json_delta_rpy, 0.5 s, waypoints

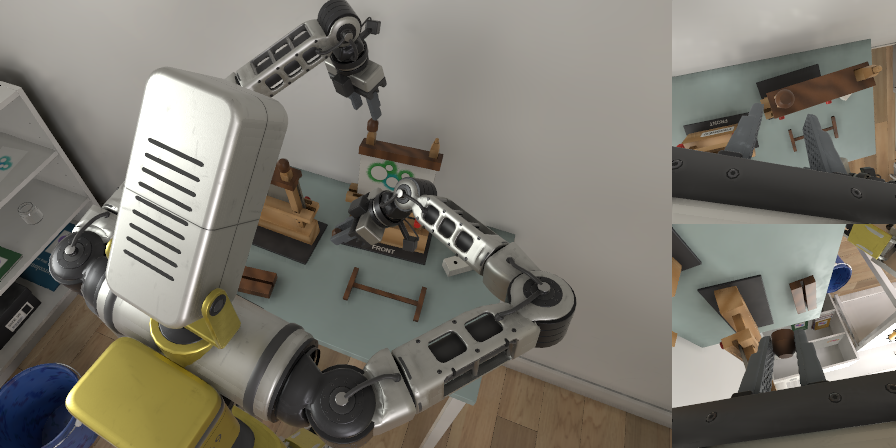R 399 -23 201, -20 63 -75, -98 -20 9, 23. L 597 22 370, 23 -17 -96, -31 -95 10, 44. Base. Camera -99 -302 1006, 52 30 -80, 48 -87 -1

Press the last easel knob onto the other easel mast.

{"right": {"position": {"x": 152.8, "y": -62.7, "z": 121.6}, "rotation": {"roll": -4.8, "pitch": 1.7, "yaw": -24.2}, "grip": 0.00}, "left": {"rotation": {"roll": -0.1, "pitch": -0.1, "yaw": 0.1}}}
